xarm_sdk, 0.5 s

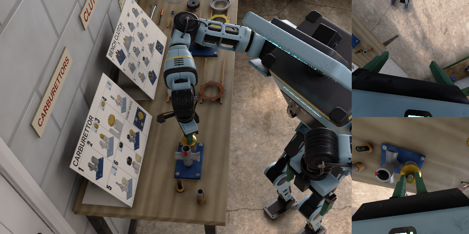R 484 -212 112, 0 0 -100, -20 -98 0, 24. L 415 271 335, 0 0 -100, 0 100 0, 110. Base. Camera 877 548 1286, -27 -57 -77, -83 54 -11
right.set_servo_cartesian([483.5, -212.0, 111.9, -179.8, 0.0, -11.8])
right.set_gripper_position(183)
left.set_servo_cartesian([414.5, 271.0, 335.0, 180.0, 0.1, 180.0])
left.set_gripper_position(850)
base.move(0.0, 0.0, 0.0)

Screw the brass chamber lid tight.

right.set_servo_cartesian([483.4, -211.9, 111.6, -180.2, -0.1, 47.6])
right.set_gripper_position(534)
left.set_servo_cartesian([414.6, 271.2, 334.2, 180.0, 0.0, 180.0])
base.move(0.0, 0.1, 0.0)
